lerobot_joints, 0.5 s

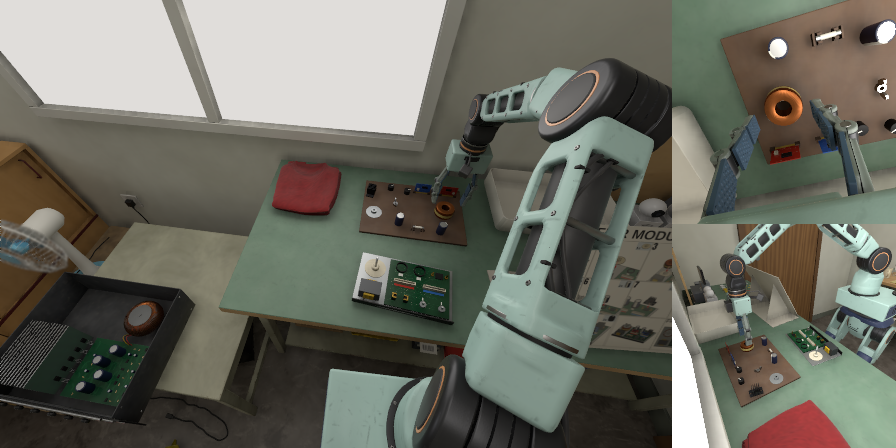R joints 25 54 22 73 -21 57 3, 627 -130 79, 0 0 -100, 5 100 0, 72. Torso joints 366. Base. Camera -5 143 697, 62 7 -78, 11 -99 0
{"j1.pos": 24.9, "j2.pos": 54.3, "j3.pos": 21.8, "j4.pos": 73.0, "j5.pos": -21.1, "j6.pos": 56.7, "j7.pos": 2.8, "grip.pos": 52, "t1.pos": 366.3, "forward.pos": 0.0, "left.pos": 0.0, "turn_left.pos": 0.0}

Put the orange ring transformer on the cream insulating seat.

{"j1.pos": 24.7, "j2.pos": 55.7, "j3.pos": 21.1, "j4.pos": 74.1, "j5.pos": -21.4, "j6.pos": 53.6, "j7.pos": 3.7, "grip.pos": 52, "t1.pos": 366.3, "forward.pos": 0.0, "left.pos": -0.2, "turn_left.pos": 0.0}
